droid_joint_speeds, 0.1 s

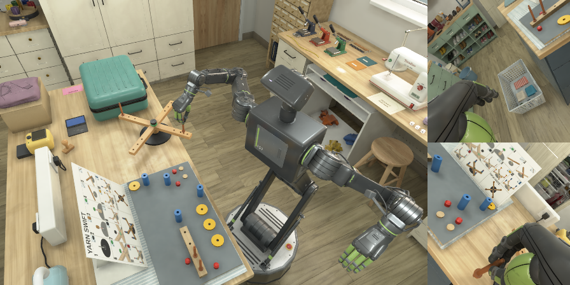R joints 101 134 -76 136 101 -70 0, 223 -445 189, 7 0 -100, 100 6 7, 0, tips 15 40 124, 24 56 126, 6 52 125, -10 43 56, -22 42 51. L joints 127 129 -81 127 101 -98 -9, 198 474 206, 0 1 -100, -98 17 0, 96, tips 15 12 123, 21 -106 124, 4 -106 125, -13 -107 122, -28 -104 102. Torso joints 454. Base. Camera 814 460 1150, -46 -52 -72, -75 66 0

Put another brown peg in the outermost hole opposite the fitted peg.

[0.11, 0.35, -0.14, 0.02, 0.01, -0.03, -0.31, 1.00, 0.000, 0.000, 0.000, 0.000, 0.000, 0.000, 0.000, 0.000, 0.000, 0.000, 0.000, 0.000, 0.000, 0.000, 0.000, 0.00, -0.01, -0.01, 0.00, -0.01, 0.01, 0.01, 0.00, 0.000, 0.000, 0.000, 0.000, 0.000, 0.000, 0.000, 0.000, 0.000, 0.000, 0.000, 0.000, 0.000, 0.000, 0.000, 0.000, 0.000, 0.000, 0.00]
